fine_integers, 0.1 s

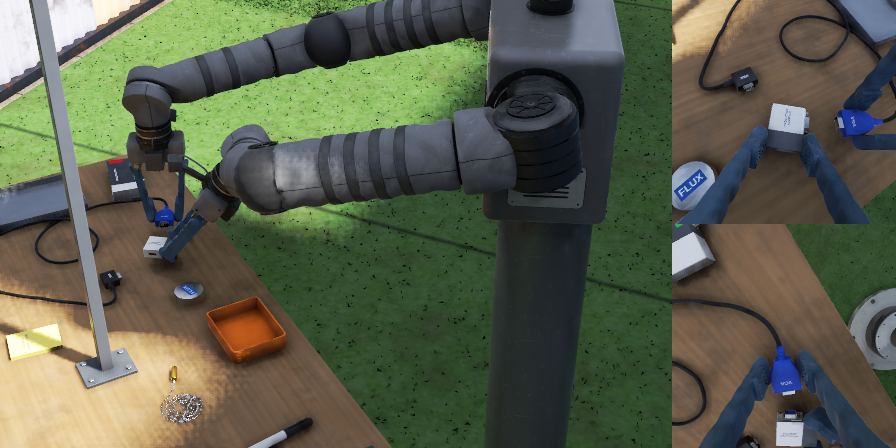R 686 -164 47, 0 0 -100, -99 -15 0, 32. L 643 -67 46, 61 -3 -79, -5 -100 0, 40. Camera 120 1527 1186, 12 -82 -56, -99 -12 -3
68588,-16389,4711,23833,-20427,-1,3220,64340,-6686,4589,29563,-701,10173,4021

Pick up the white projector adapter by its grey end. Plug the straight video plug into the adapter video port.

68439,-16063,3611,21864,-22523,-5,20,65067,-8425,4089,29539,-709,10156,3037
